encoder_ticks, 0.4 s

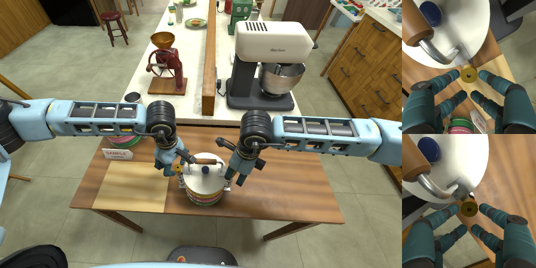R joints 81 40 -98 120 -103 82 -68, 368 -99 168, 0 0 -100, 86 -51 0, 30, tips 18 -23 131, 19 23 131, -19 11 127, -19 -11 127. L joints 84 42 -101 118 -101 79 -133, 386 113 168, 0 0 -100, -86 51 0, 29, tips 18 22 131, 19 -23 131, -19 -11 128, -19 10 127. Torso joints 811. Base. Head 4 53. Camera 128 5 683, 60 4 -80, 6 -100 0
2966,2505,936,3416,874,2982,1274,30,18,-23,131,19,23,131,-19,11,127,-19,-11,127,3008,2523,899,3390,900,2948,536,29,18,22,131,19,-23,131,-19,-11,128,-19,10,127,811,0,0,2048,2090,2647

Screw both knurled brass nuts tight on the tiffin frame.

3001,2490,911,3368,904,2957,528,24,19,-19,131,19,19,131,-19,16,131,-19,-16,131,2962,2540,939,3435,870,2980,1276,23,18,18,131,19,-17,131,-19,-16,131,-19,16,131,810,0,0,2048,2089,2646
